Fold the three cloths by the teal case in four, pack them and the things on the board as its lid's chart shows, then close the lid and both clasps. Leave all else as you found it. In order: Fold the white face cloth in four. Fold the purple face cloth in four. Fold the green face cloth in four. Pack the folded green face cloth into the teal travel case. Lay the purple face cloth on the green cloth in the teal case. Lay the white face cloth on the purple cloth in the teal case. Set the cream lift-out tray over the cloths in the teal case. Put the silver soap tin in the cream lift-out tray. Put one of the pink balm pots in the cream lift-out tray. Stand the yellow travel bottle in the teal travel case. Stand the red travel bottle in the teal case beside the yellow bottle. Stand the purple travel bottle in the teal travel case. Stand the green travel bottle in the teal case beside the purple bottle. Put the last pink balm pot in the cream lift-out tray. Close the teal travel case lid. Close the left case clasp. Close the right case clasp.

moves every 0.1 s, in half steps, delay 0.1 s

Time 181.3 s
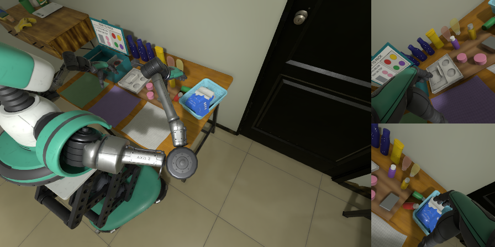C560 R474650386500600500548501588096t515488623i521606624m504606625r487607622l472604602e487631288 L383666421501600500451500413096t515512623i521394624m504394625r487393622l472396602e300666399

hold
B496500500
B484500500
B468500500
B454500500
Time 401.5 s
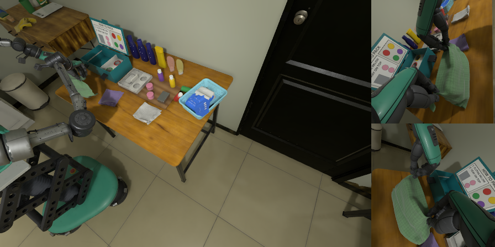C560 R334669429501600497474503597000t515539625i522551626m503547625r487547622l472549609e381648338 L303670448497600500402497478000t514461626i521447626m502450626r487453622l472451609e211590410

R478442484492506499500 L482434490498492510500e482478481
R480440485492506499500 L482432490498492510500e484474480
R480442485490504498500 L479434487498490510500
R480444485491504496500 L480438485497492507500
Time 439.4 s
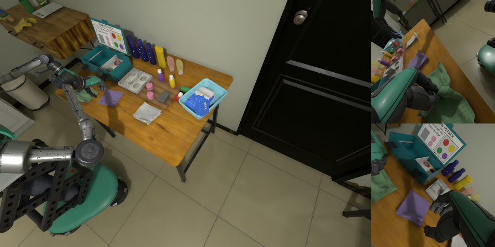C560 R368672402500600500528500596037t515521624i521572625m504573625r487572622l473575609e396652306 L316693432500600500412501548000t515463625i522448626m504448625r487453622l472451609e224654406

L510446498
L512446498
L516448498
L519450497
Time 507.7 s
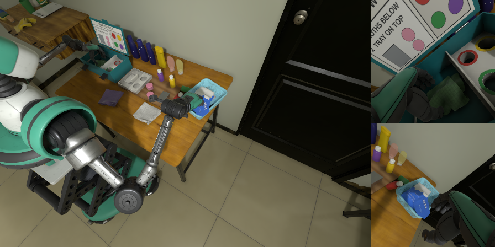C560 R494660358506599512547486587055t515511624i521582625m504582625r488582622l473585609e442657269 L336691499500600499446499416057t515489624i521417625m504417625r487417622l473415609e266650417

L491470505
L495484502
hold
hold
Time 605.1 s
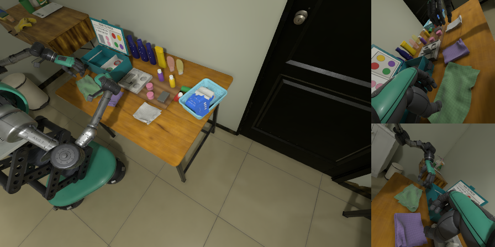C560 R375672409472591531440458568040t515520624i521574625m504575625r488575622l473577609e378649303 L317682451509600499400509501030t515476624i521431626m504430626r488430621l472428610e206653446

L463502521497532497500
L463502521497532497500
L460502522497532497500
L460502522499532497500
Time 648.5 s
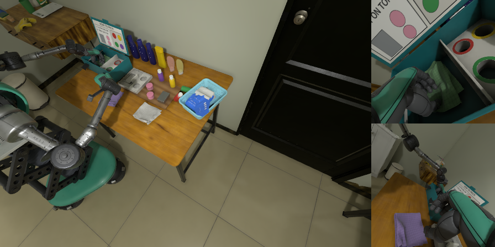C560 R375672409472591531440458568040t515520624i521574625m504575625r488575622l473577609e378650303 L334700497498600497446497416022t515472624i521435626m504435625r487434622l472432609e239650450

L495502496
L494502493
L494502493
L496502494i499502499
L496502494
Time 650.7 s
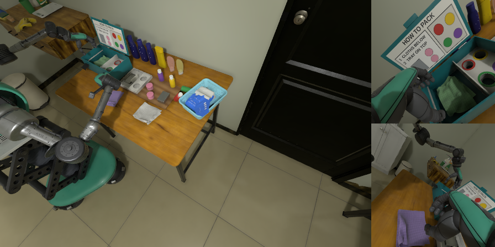C560 R373676412475594524432465564030t515524624i521569625m504569625r488570622l472572609e382647307 L330669496505600505434507426070t515496624i521411625m504410625r487411622l472408608e230642455

R495510507496496494500 L462474497505528489500
R495508507495496496500 L454476496505530489500
R495508507497494497500 L449478493504530491500
R497510507498494495500 L442480493506528492500
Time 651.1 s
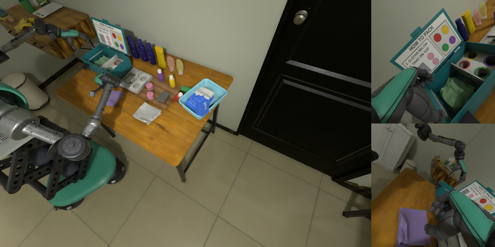C560 R373678413477595520428470563029t515525625i521569625m504569625r488570622l472572609e384647310 L322663496514599508420516441070t515496624i521411625m504410625r487411622l472408608e218641455

R495512507498494495500 L440484492507528490500
R495510507495494496500 L439486491505530489500
R496510505495494496500 L439488491504530491500
R496510505497494497500 L439492491504530491500
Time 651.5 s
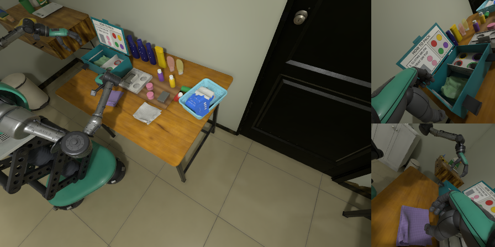C560 R372681414480596517424474560029t515525625i521569625m504569625r488570622l472572609e384648314 L310660494522597509412524460070t515496624i521411625m504410625r487411622l472408608e202640452

R496512505497496497500 L442496488504528491500
R498512506496496494500 L445498487503526488500
R496512505496494494500 L446502488503526484500
R496512505497494497500 L445508487500524480500
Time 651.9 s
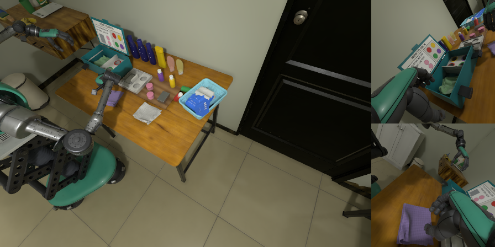C560 R371684415483597514421478558029t515525625i521569625m504569625r488570622l472572609e385649316 L298659492532595507408533479070t515496624i521411625m504410625r487411622l472408608e189638446

R495512507497494497500 L445514487498524480500
R496512505498494495500 L443518485499522478500
R498512506496494494500 L443522485499522478500
R496512505495494496500 L443526485499522478500
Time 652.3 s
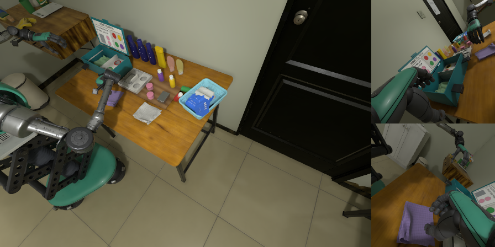C560 R371686416485598511418481554029t515525625i521569625m504569625r488570622l472572609e385651319 L287662489547588500412547493070t515496624i521411625m504410625r487411622l472408608e178637439

R496512505497494497500 L446528484499524478500
R496514505497494497500 L447532482499524478500
R498514506498496495500 L451536482497524477500e495524481
R498512506496496494500 L458538482496524479500e504534484
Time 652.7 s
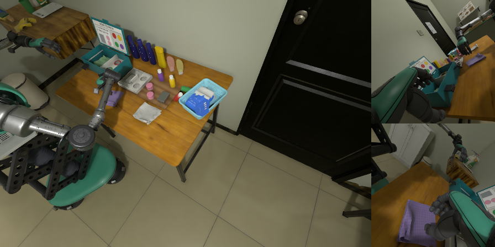C560 R370689417487599508415485551029t515525625i521569625m504569625r488570622l472572609e384652323 L276667485560580492421561507070t515496624i521411625m504410625r487411622l472408608e173640432

R496512505496494494500 L465538481499524478500e516552483
R497514503498494495500 L469540480499522478500e527564483
R497514503498494495500 L474542480497520477500e534566482
R497516503498496495500 L480546481493516475500e539568480
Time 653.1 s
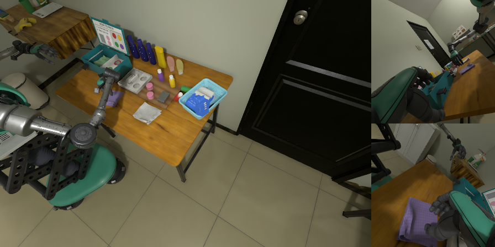C560 R369692418491599505413489548029t515525625i521569625m504569625r488570622l472572609e384653325 L269675481570568481434573517070t515496624i521411625m504410625r487411622l472408608e176649428

R496516505498496495500 L484550482489512474500e546568478
R498516506498494495500 L485556483488508473500e547560481
R498516504496494494500 L485558483488508471500
R497516503496494494500 L487564484490508472500
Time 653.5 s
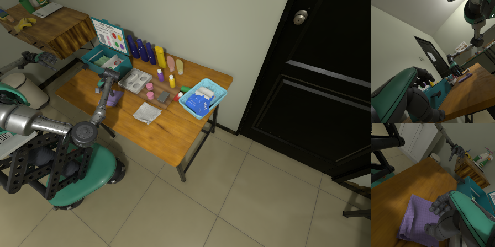C560 R369696419495600503411494545029t515525625i521569625m504569625r488570622l472572609e384654328 L265685478581552472451585516070t515496624i521411625m504410625r487411622l472408608e184663424

R497516503498496495500 L488568486490508472500
R496516505498496495500 L490572487489506474500
R497516503498496495500 L491564490490506476500
R497512501497496497500 L495552491493506482500
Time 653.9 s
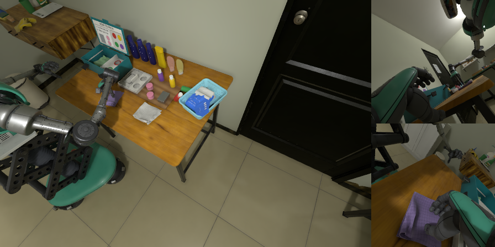C560 R368699420499600501409498542029t515525625i521569625m504569625r488570622l472572609e383655330 L263698475588532465470595511070t515496624i521411625m504410625r487411622l472408608e197670425

R500508500499498497500 L498532495497504488500
hold
hold
R498498499
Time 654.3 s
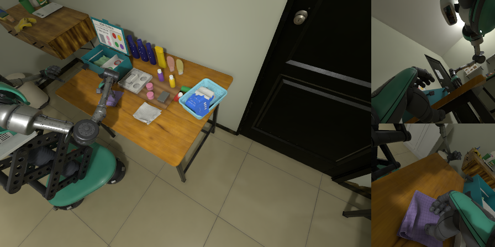C560 R368701420500600500409500541029t515525625i521569625m504569625r488570622l472572609e383656331 L263704474590524463478597510070t515496624i521411625m504410625r487411622l472408608e207671430

L500500500
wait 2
R500502500
R500504500
R500506500500498500500
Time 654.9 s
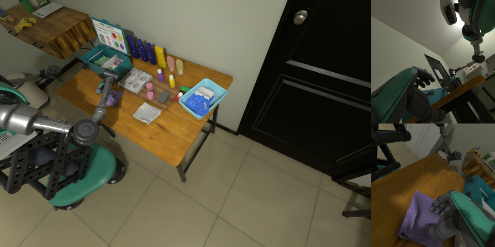C560 R368701420500600500409500541029t515525625i521569625m504569625r488570622l472572609e383656331 L263704474589524462478597510070t515496624i521411625m504410625r487411622l472408608e207671430

R500506500
R500506500
R500506500
R500506500
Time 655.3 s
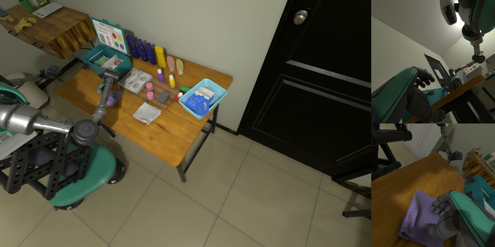C560 R368702420500600500408500540029t515525625i521569625m504569625r488570622l472572609e383656331 L263704474589524462478597510070t515496624i521411625m504410625r487411622l472408608e207671430

R500506500
R500506500
hold
Ri500501500
Rt500499499
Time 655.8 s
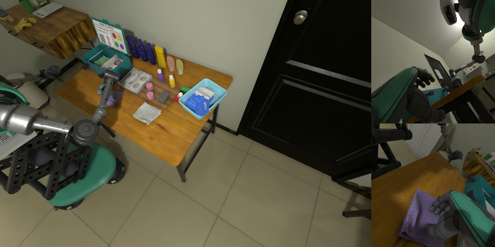C560 R368703420500600500408500540030t515524624i521569625m504569625r488570622l472572609e383656332 L262704474589524462478597510070t515496624i521411625m504410625r487411622l472408608e207671430

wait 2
Rt499499500
R496502500t500502500i500499500r500496500l500496500
R490502502499502502500t500507499i500497499m500499500r500495500l500495500
R483502504499504502500t501512498i500495499m500498500
R478502506500504500500
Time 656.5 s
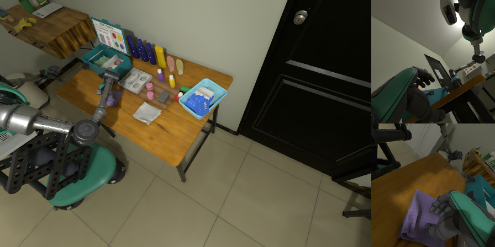C560 R367703420500600500409500541025t515527623i521566624m504568625r488566622l472568609e382657332 L263704474589524462478597510070t515496624i521411625m504410625r487411622l472408608e207671430

R473502506500504500500t501505499m500498500r500498500l500498500
R474500504500504500500t500499500r500497500l500497500
R476502505500504500500t499497501i500501501
R476502505500504500500t499496501
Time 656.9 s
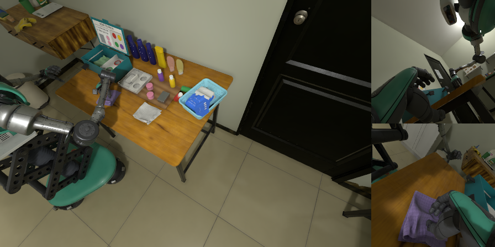C560 R362703421500600500410500544016t516533622i521563624m504566624r488563622l472565609e382658332 L262704474589524462478597510070t515496624i521411625m504410625r487411622l472408608e207671430

R475502507500504500500m500501501l500499500
R476502505500504500500t500498501r500499500l500499500
R479502504i500502501
R486502503500502500500t500499501l500499500
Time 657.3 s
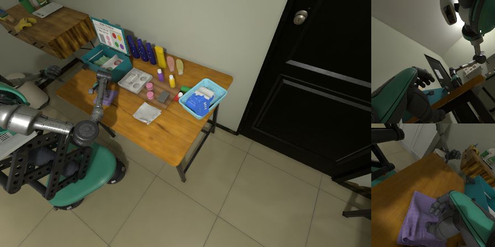C560 R357703423500600500411500546020t515529624i521563625m504565625r488561622l472563609e381659332 L262704474589524462478597510070t515496624i521411625m504410625r487411622l472408608e207671430

R491504501m500500501r500499500l500499500
R496504500l500499500
Ri500501500r500498500l500499500
R500504500t501501500l500499500
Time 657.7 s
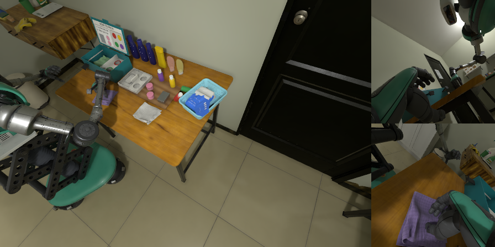C560 R356703423500600500412500547021t514528624i521563625m504564625r488560622l472562609e381659332 L262704474589524462478597510070t515496624i521411625m504410625r487411622l472408608e207671430

R500504500
R492502503499502502500
R482502507499504502500
R469502513500506500500
R460502518500506500500
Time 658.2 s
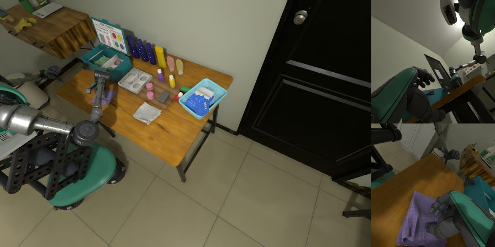C560 R354703424499600500412500548021t515528624i521563625m504564625r488559622l472562609e380660333 L263704474589524462478597510070t515496624i521411625m504410625r487411622l472408608e207671430

R456500521500506500500
R455500520500508500500
R456502521500508500500
R456502521502508501500
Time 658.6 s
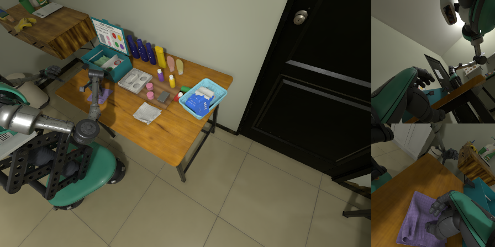C560 R346703428500600499415500552020t515528624i521563625m504564625r488559622l472562609e378662336 L263704474589524462478597510070t515496624i521411625m504410625r487411622l472408608e207671430

R458500521502508501500
R458502521500508500500
R458502521500508500500
R458500521500508500500
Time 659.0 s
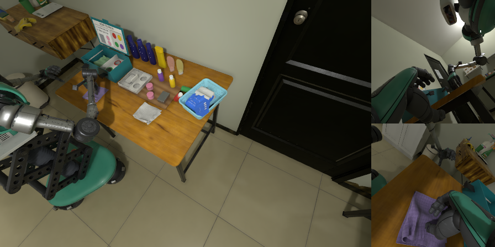C560 R337703432500600500418500557020t515528624i521563625m504564625r488559622l472562609e375665340 L262704474589524462478597510070t515496624i521411625m504410625r487411622l472408608e207671430

R458500523499508502500
R458502523499508502500
R458502523502508501500
R459502524503508499500
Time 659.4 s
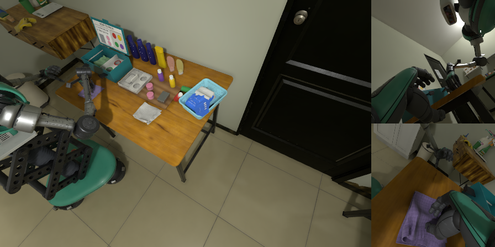C560 R328703437499600499421500562020t515529624i521564625m504564625r488559622l472562609e371668345 L263704474589524462478597510070t515496624i521411625m504410625r487411622l472408608e207671430

R458500523500508500500
R459502524500508500500
R459502524500508500500
R460502522500508500500
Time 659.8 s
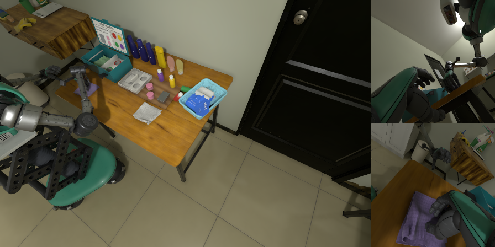C560 R318703442500600500426500567020t515529624i521564625m504564625r488559622l472562609e366671352 L263704474589524462478597510070t515496624i521411625m504410625r487411622l472408608e207671430

R458502521500508500500
R458502523502508501500
R459502524502506501500
R459502524500504500500
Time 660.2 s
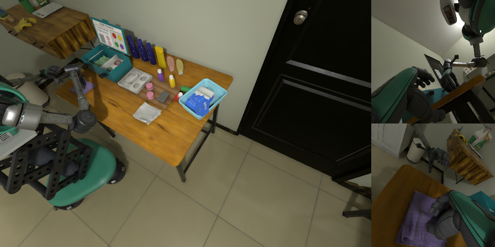C560 R311703446500600500429500570020t515529624i521564625m504564625r488559622l472562609e362672356 L263704474589524462478597510070t515496624i521411625m504410625r487411622l472408608e207671430

R459502524
R458502523500504500500
R459502524
R458502523502504501500
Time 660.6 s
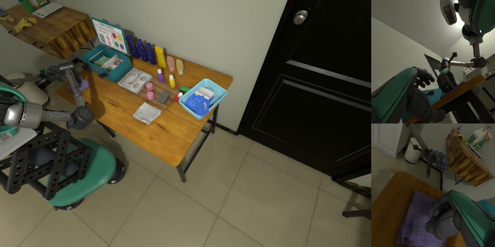C560 R302703451500600499431500572020t515528624i521564625m504564625r488559622l472562609e357673363 L263704474589524462478597510070t515496624i521411625m504410625r487411622l472408608e207671430

R459502524
R459502524500504500500
R459502524
R462502523500504500500
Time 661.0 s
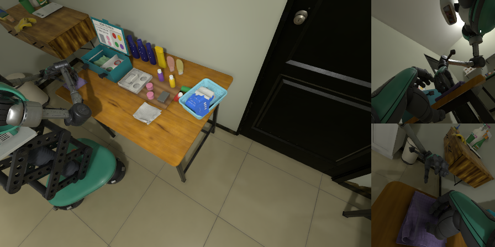C560 R294703456500600500433500574020t515529624i521564625m504564625r488559622l472562609e351673368 L263704474589524462478597510070t515496624i521411625m504410625r487411622l472408608e207671430

R468502519
R477502514
R488502508
hold
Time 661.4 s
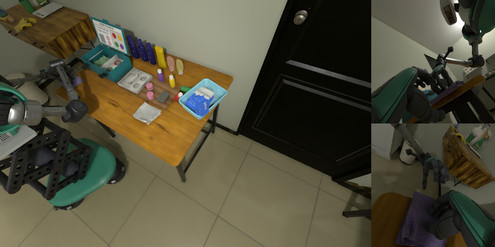C560 R287703460500600499434500575020t515529624i521564625m504564625r488559622l472562609e345672373 L262704474589524462478597510070t515496624i521411625m504410625r487411622l472408608e207671430

hold
hold
R500502500
R495502502
R492502503
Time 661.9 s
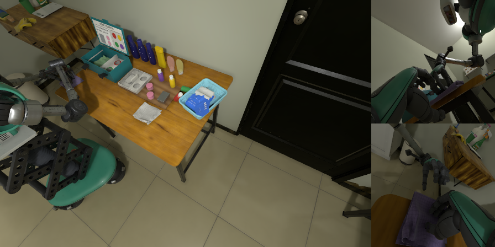C560 R286703461500600500434500575020t515529624i521564625m504564625r488559622l472562609e345672374 L263704474589524463478597510070t515496624i521411625m504410625r487411622l472408608e207671430

R491502505
R494502504
hold
R500502500
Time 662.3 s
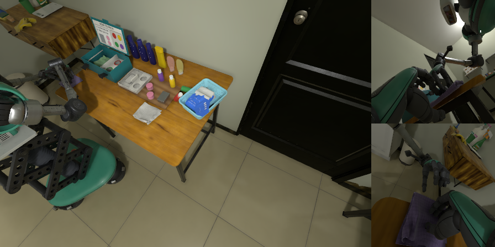C560 R285703462500600500434500575020t515529624i521564625m504564625r488559622l472562609e344672375 L262704474589524462478597510070t515496624i521411625m504410625r487411622l472408608e207671430

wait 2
R503482499501500503500r500501500 Lt500494500i500506500m500506500r500505500l500508501
R503462497503500503500t500499500i500502501m500502500r500505500l500504500 L503500499t500489500i500512500m500511500r500510500l500513501
R509446495505500504500t500497500i500504501m500503500r500508500l500508500 L505500498t500488500i500513500m500512500r500511500l500512500
R518442488507500503500i500504500m500503500r500508500l500508500 L508500497498500499500t501500500i500501500m500503500r500506500l500503500
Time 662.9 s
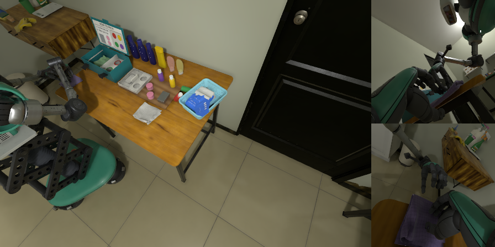C560 R285699462498600501434499575021t515529624i521564625m504565625r488560622l472562609e344672375 L263704474589524462478597510059t515491624i521416625m504416625r487415622l472417610e207671430

R536448472506500502500e545494480 L508500497t501492499i500504500m500502500r500506500l500502500
R554458455503500503500t500499500e559496464 L508500497t500499500m500502500r500503500
R569466445503500503500r500501500l500501500 L508500497t500496500i500505500m500505500r500503500
R577474441503500503500 L506500496t500494500i500504500m500502500
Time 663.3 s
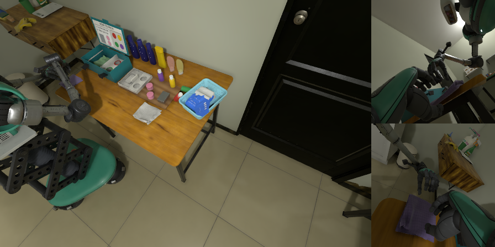C560 R291689457496600505434494575027t515526624i521568625m504568626r488568622l472570609e352671371 L264704473590524462478597509045t516483624i521424625m504422625r487424622l472422609e207672429

R580482445503500503500 L506500496t501480496i500509498m500505499
R577490452 L507500499t500498500i500502500m500501500
R575494456500498500500 L507500499t499505500i500497500
R574496458498496499500 L507500499t499510502i500495501
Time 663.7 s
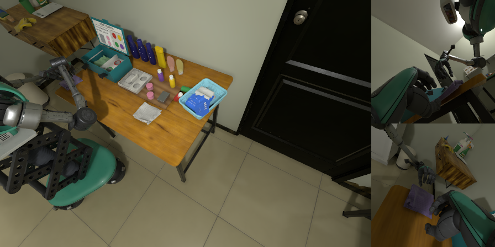C560 R309684444494600507435490575028t515526624i521568625m504568626r488569622l472570609e366670354 L266704473590524462478597509030t516473623i521430625m504426625r487425622l472423609e208672429

R576496458 L506500496
R575496460 L506500496
R574494460500498500500 L506500496
R574496458500496500500 L506500496
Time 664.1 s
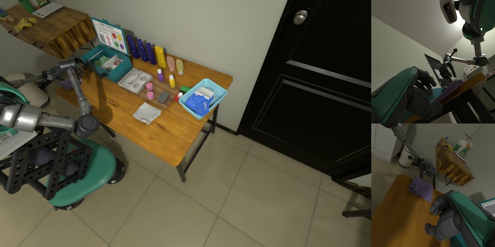C560 R323684437494600507433491574028t515526624i521568625m504568626r488569622l472570609e372667345 L267704472589524462478597509040t515481625i521426625m504426625r487425622l472423609e208673428

R574496458 L506500496
R576498458498498499500 L508500497
R576498458498496499500 L507500499
R576498458 L505500498
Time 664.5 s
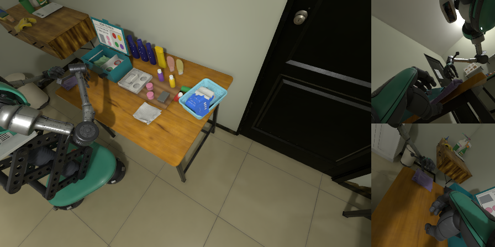C560 R338683428494600507432491573028t515526624i521568625m504568626r488569622l472570609e379662332 L268704471590524462478597509040t515481625i521426625m504426625r487425622l472423609e208673427

R576498458 L506500496
R574500458500498500500 L508500497
R574500458500496500500 L508498497
R576500458498496499500e506472459 L506498496
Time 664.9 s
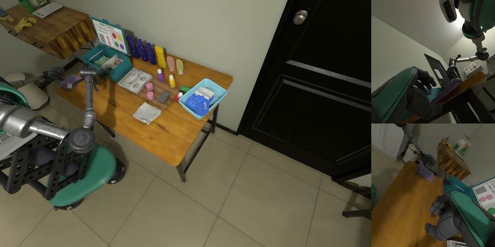C560 R356683418493600507430490571028t515526624i521568625m504568626r488569622l472570609e383652317 L270704471590524462478597509040t515481625i521426625m504426625r487425622l472423609e208674427

R575500460 L506500496
R577502461496496498500 L505500498
R579502462497496497500 L508500497
R581502463497496497500 L508500497
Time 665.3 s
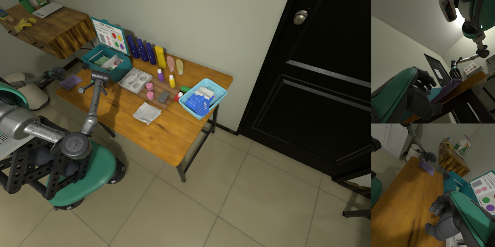C560 R370683411494600506429491569028t515526624i521568625m504568626r488569622l472570609e384648312 L271704470590524462478597509040t515481625i521426625m504426625r487425622l472423609e208674426

R581504463499496497500 L506500496
R580506465498496499500 L506498496
R579508466496496498500 L506498496
R581508467497496497500 L506500496
